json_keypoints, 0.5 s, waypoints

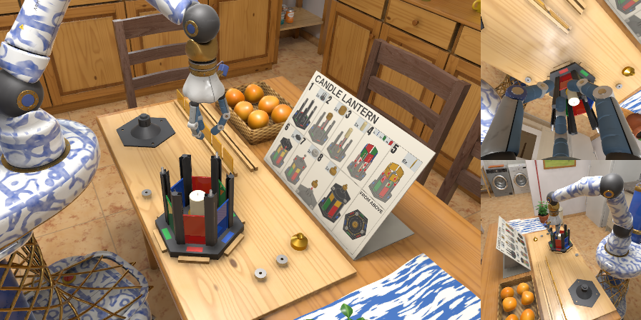R 310 -342 221, 0 -1 -100, -33 -95 1, 25, tips 0 -21 146, 18 10 146, -18 10 146. Base. Camera -291 -900 763, 63 47 -61, 62 -79 3
{"arm": {"points": [310.4, -341.3, 340.8, 317.5, -320.9, 220.6, 302.8, -363.6, 221.0], "thumb": [0.0, -20.7, 146.4], "index": [17.7, 10.1, 146.3], "middle": [-17.9, 10.2, 146.5]}, "base": [0.0, 0.0, 0.000]}

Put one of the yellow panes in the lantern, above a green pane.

{"arm": {"points": [367.1, -329.3, 301.2, 357.0, -309.3, 181.2, 377.0, -349.4, 181.2], "thumb": [0.0, -20.6, 146.4], "index": [17.3, 9.9, 145.9], "middle": [-18.0, 10.2, 146.5]}, "base": [0.1, 0.2, 0.000]}
